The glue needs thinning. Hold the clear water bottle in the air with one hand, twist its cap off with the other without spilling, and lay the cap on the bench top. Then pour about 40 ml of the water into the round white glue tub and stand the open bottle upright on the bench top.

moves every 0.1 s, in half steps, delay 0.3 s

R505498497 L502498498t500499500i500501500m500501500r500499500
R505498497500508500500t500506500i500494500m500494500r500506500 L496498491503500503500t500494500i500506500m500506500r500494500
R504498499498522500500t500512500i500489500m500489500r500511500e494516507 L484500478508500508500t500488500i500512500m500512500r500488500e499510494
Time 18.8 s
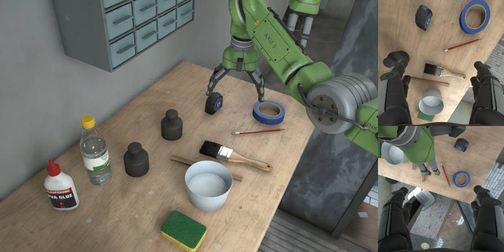C540 R569591444490600498520503598126t518426647i518574647m482574647r482426647e636549401 L538627441503599510598499483126t518574647i518426647m482426647r482574647e575585370

R505498497496542499500t500511500i500489500m500489500r500511500 L460506458515498516500t500489500i500512500m500512500r500488500
R505500497494564499500t500509499i500490499m500490499r500511499 L438510439526498522500t500491500i500511500m500511500r500489500
R505500497492578500500t500506500i500489500m500489500r500511500 L421514421531494527500t500494500i500511500m500511500r500489500
R503498497492582500500t500505500i500489500m500489500r500511500 L413514415535488528500t500495500i500510500m500510500r500490500
R505498497492582498500t500506500i500488500m500488500r500512500 L411516414537482527500t500495500i500504500m500504500r500496500
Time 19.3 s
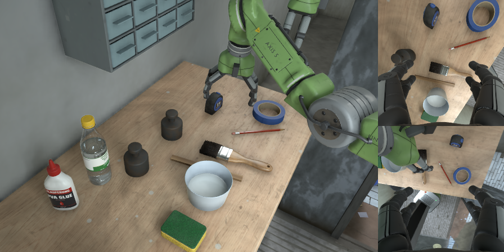C540 R569591444491600498540505591108t518438647i518562647m482562647r482438647e636551401 L532628436496598518598507484107t518562647i518439647m482439647r482561647e576589365

R504498499492582498500t500507500i500489500m500489500r500511500 L410516416539480525500t500493500i500504500m500504500r500496500
R506498501492582498500t500508500i500496500m500496500r500504500 L410516416542478524500t500499500i500507500m500507500r500493500
R504500499492582498500t500508500i500496500m500496500r500504500 L410516416544476522500t500487501i500527498m500527498r500473498
R504498499494582499500t500505500i500499500m500499500r500501500 L410518416545474518500t500499500i500500499m500500499r500500499
R505498497494582499500t500506500i500484498m500484498r500516498e500494500 L408518416548474515500t500499499i500493500m500493500r500507500
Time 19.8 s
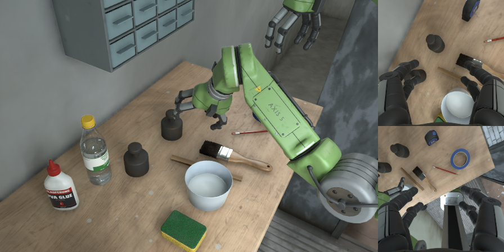C540 R569591444490600498591509539082t518448647i518546647m482546647r482454647e635555402 L507632415470583546594533503088t518553647i518449647m482449647r482551647e579610341

R505498497492582498500t500499500i500498500m500498500r500501500e502486498 L408518418553472510500e507528469
R505500497492582500500t500501500i500499500m500499500r500501500 L408518418558472505500i500494500m500494500r500506500
R504498499492582500500t500501500i500506501m500506501r500494501 L411516421564470500500
R504502499492582498500 L415518423567472493500
R504496501494570499500t500502500e500484500 L430514437560476489500
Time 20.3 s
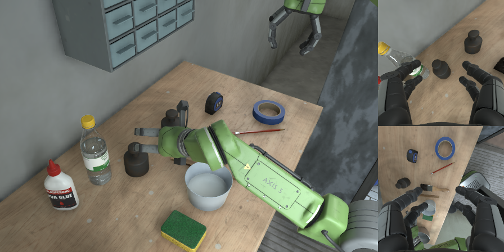C540 R569591444491600499594508466067t518455647i518538646m482538646r482462646e634556402 L482636394448554566585534540083t518550646i518451647m482451647r482549647e584622323

R504498499494552499500 L451510454545484490500
R505498497496530499500 L475504474526490494500
L492500490511496496500
R506498499500502500500
hold
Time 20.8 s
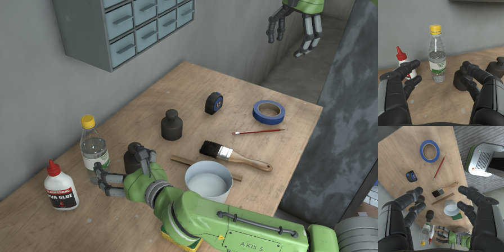C540 R569591444491600498558504419069t518457647i518542647m482542647r482458647e634556402 L464639378436524573576502565084t518550646i518450647m482450647r482550647e581624317

hold
hold
R505498497 L502496498
R507498495 L504494499
hold
R507498495
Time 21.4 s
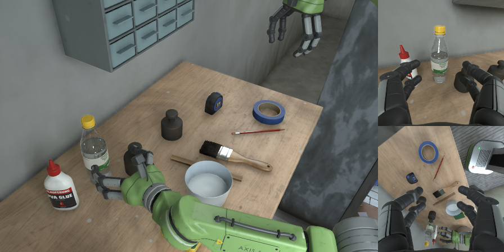C540 R569591444491600498556504417069t518457647i518542647m482542647r482458647e634556403 L463639377436523573575500566084t518550646i518450647m482450647r482550647e580624317

hold
hold
R504498499 L497500505t500496500i500502500m500502500r500498500
L489504514t500494500i500505500m500505500r500495500
L475510527500498500500
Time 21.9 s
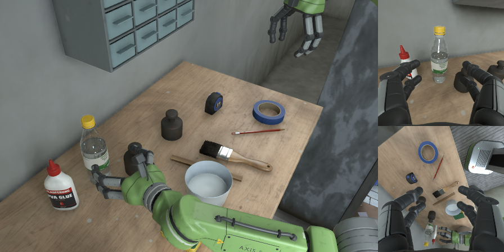C540 R570591443491600498556504417069t518457647i518542647m482542647r482458647e634556402 L463639377436523573575500566084t518550646i518450647m482450647r482550647e580624317

L466516540t500500501i500502500m500502500r500498500
L461518545500498500500t500495500i500508500m500508500r500492500
L461518545500498500500t500499500i500502500m500502500r500498500
L464516541t500497500i500508500m500508500r500492500
L469514536t500501500i500498500m500498500r500502500
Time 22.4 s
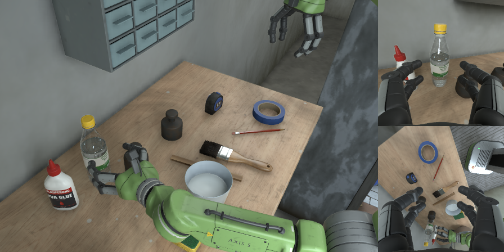C540 R570591443491600498556504418069t518457647i518542647m482542647r482458647e634556402 L459641381435523573575500566075t518545646i518454647m482454647r482546647e574622319

L475510531t500501500
L478508526t500497500i500503500m500503500r500497500
L485506519t500495500
L491502512
L499500506t500495500i500499500m500505500r500495500
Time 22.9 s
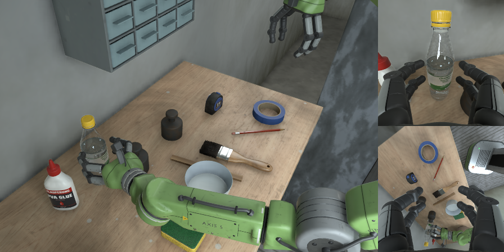C540 R569591443491600498556504418069t518457647i518542647m482542647r482458647e635556402 L448646393435522572574500567069t518543647i518458647m482458647r482542647e562615326

Lt500495500i500499500m500505500r500495500
Lt500495500m500500499r500495500
L504496499t500497499i500506499m500506499r500495499
Lt500492498i500516497m500516497r500487497
Lt500487497i500524495m500525495r500480495
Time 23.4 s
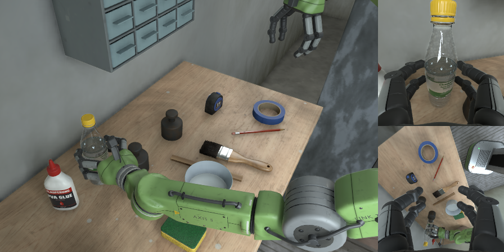C540 R569591443491600498556504418069t518457647i518542647m482542647r482458647e635556402 L445647397435522572574500567061t518538647i518460647m482462647r482537647e558611328

Lt500485497i500523496m500525495r500478495
hold
Li500519496m500522495
Li500519496
hold
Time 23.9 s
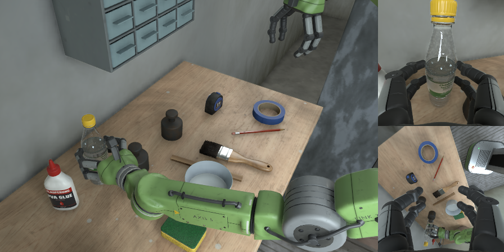C540 R569591443491600498556504418069t518457647i518542647m482542647r482458647e635556402 L445647397435523572574500567054t518535646i518464646m482465646r482534646e557611328

L506494499
hold
L504494499
hold
hold
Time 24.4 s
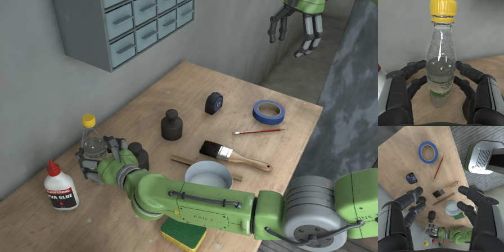C540 R569591443491600498556504418069t518457647i518542647m482542647r482458647e635556402 L446647397435523572574500567052t518533646i518465646m482466646r482533646e558612328

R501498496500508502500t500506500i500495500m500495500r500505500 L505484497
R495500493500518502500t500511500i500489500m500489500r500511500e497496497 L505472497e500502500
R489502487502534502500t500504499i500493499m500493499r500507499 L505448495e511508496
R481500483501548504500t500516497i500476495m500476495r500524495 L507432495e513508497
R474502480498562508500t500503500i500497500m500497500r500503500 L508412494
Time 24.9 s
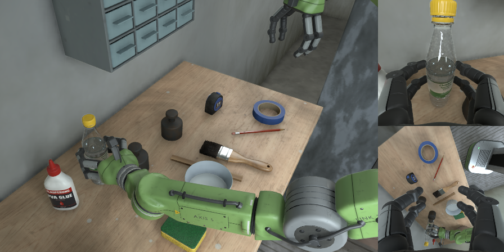C540 R569591443491600498555504416068t518458647i518542647m482542647r482458647e634556402 L446647396435523572574500567052t518533646i518465646m482466646r482533646e558612328

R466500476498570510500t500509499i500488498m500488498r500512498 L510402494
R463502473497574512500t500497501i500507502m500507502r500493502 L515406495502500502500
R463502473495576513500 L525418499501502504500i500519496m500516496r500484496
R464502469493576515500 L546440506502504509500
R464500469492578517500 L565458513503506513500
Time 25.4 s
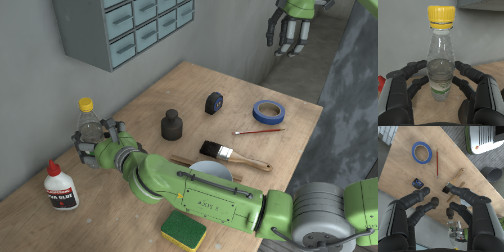C540 R563592440487599502519505402038t518471646i518525645m482525645r482475645e631560399 L446633396435523572574500567052t518533646i518466646m482468646r482530646e562614326

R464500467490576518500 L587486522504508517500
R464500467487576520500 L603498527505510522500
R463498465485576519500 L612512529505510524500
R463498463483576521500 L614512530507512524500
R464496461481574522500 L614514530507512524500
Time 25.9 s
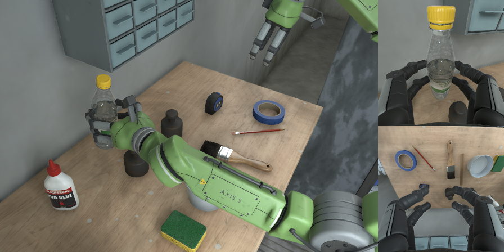C540 R551593433479597508452497412045t518469646i518530647m482530647r482470647e626566395 L457617397435518574576504565052t518533646i518466646m482470646r482530646e572619325

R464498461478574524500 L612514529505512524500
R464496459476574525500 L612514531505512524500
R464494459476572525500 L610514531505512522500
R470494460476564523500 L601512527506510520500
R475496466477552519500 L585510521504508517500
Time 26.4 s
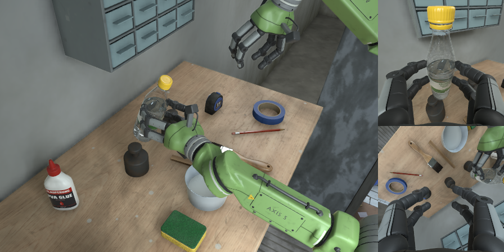C540 R540593424469594512410475463045t518469646i518531647m482531647r482469647e623569389 L485620405440503580579517559052t518533646i518466646m482470646r482530646e594628320

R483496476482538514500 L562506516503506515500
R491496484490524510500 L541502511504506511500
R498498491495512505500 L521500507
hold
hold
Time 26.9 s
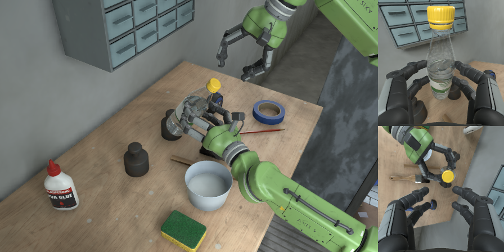C540 R530592415458590513414456525045t518469646i518531647m482531647r482469647e621572384 L511624412448490585580530553052t518533646i518466646m482470646r482530646e607632314

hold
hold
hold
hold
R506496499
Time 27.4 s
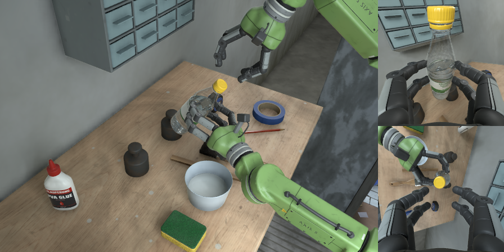C540 R529592414457589513416455530045t518469646i518531647m482531647r482469647e621572383 L513624413449488585580531552052t518533646i518466646m482470646r482530646e607632313

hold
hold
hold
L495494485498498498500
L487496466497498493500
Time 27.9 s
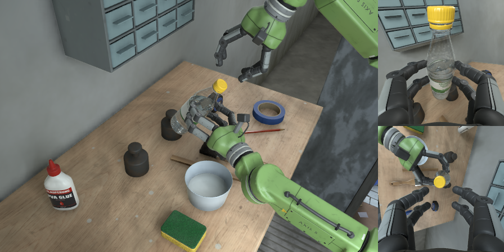C540 R530592414457589513416455530045t518469646i518531647m482531647r482469647e621572383 L513624413449488585580531552052t518533646i518466646m482470646r482530646e607632313

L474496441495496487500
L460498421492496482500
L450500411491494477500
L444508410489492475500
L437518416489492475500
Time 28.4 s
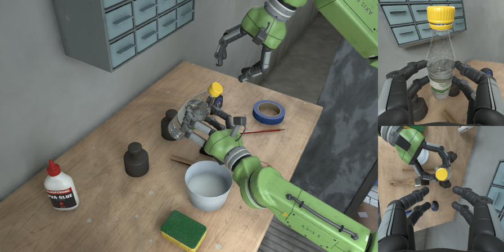C540 R530592414457589513416455530045t518469646i518531647m482531647r482469647e621572383 L510625407448493585581528552052t518533646i518466646m482470646r482530646e608631312

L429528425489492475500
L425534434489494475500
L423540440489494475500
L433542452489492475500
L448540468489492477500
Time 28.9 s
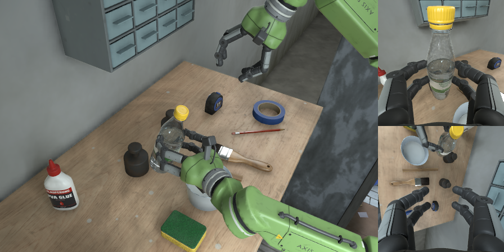C540 R530592414457589513416455530045t518469646i518531647m482531647r482469647e621572383 L494630385444513582583515554052t518533646i518466646m482470646r482530646e603630313

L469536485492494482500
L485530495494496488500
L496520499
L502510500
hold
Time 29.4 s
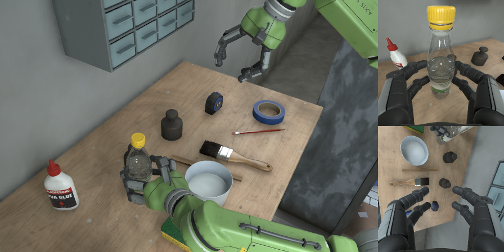C540 R529592414457589513416455530045t518469646i518531647m482531647r482469647e621573383 L478641375445531577582503557052t518533646i518466646m482470646r482530646e589627314

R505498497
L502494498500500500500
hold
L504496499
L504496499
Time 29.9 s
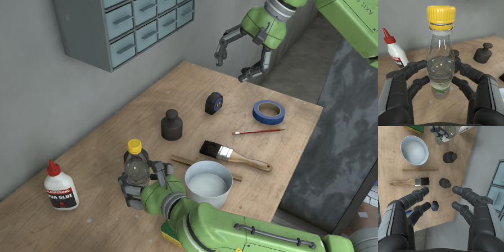C540 R530592414457589513416455530045t518469646i518531647m482531647r482469647e621573383 L476646374445535576581501558052t518533646i518466646m482470646r482530646e588627314

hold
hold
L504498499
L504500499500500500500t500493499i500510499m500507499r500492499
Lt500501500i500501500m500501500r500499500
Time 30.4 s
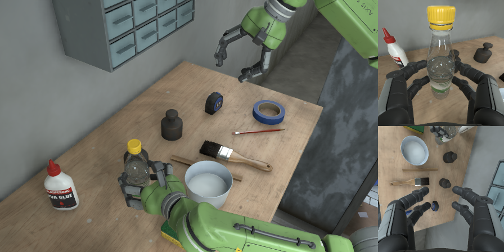C540 R530592414457589513416455530045t518469646i518531647m482531647r482469647e621573383 L476646374445535576581501558052t518533646i518466646m482470646r482530646e588627315

Li500499500m500499500r500501500
Lt500501500i500499500m500499500r500501500
L502498498t500501500i500499500m500498500r500502500
Lt500502500i500498500m500498500r500502500
Lt500507500i500493500m500491500r500510500
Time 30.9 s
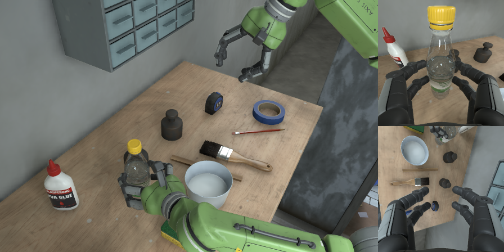C540 R530592414457589513416455530045t518469646i518531647m482531647r482469647e621573383 L477646374445535576581501558056t518535646i518464646m482468646r482531646e588627315

Lt500507500
Lt500506500i500496500
Lt500501500i500501500
L504498501502500502500t500499500i500501500
L502502500503500503500t500498500i500501500
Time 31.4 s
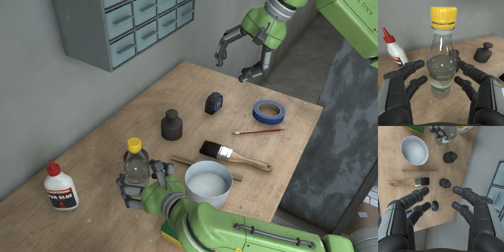C540 R530592414457589513416455530045t518469646i518531647m482531647r482469647e621573383 L476646374445535576581501558066t518541647i518459647m482463646r482537646e587627315

L502506502509500506500
L499510504516500512500
L499514504521500515500
L499518504523500515500
L499514504520500513500t500495500i500505500m500505500r500495500
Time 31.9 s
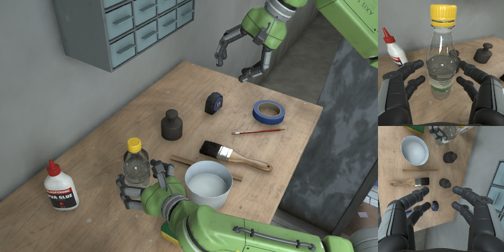C540 R530592414457589513416455530045t518469646i518531647m482531647r482469647e621573383 L476647375445532577581500558069t518542647i518458647m482458646r482542646e588627314

L502508502512500509500
L502502500507500506500t500495500i500505500m500505500r500495500
Lt501500500i500505500m500505500r500500501
Lt500501500i500505500r500501500
Lt500499500i500501500m500501501r500498500
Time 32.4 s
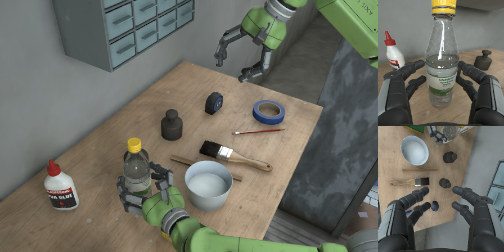C540 R530592414457589513416455530045t518469646i518531647m482531647r482469647e621573383 L475650376442512581581500558063t518539647i518461647m482461646r482539646e587628314

Lt500491499i500508499m500508500r500489499
Lt500485498i500516497m500517497r500480497
Lt500483497i500523495m500522495r500476495
Lm500522495
Lm500522495
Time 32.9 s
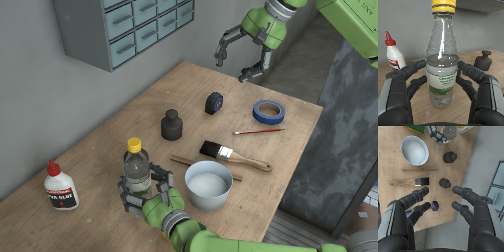C540 R530592414457589513416455530045t518469646i518531647m482531647r482469647e621573383 L475650376442511581581500558060t519539647i518463647m482464647r482539647e587628314

hold
hold
L500498498m500519495
hold
hold
